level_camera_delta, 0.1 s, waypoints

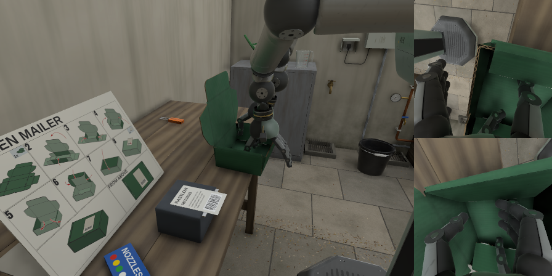R 154 411 872, -31 94 13, 80 33 -51, 56, tips 0 -37 145, 23 31 145, 0 36 146, -23 37 146. L 193 432 744, 13 99 -5, -95 14 29, 126, tips 0 76 145, 23 -74 147, 0 -74 147, -23 -74 147. Base. Camera 460, -1 43 90, 100 1 0

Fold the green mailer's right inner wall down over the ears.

R502509508501500501501t500500500i500515503m500500500r500499500 L499508495497498495500t500497501i500500499m500500500r500500500 B500500500
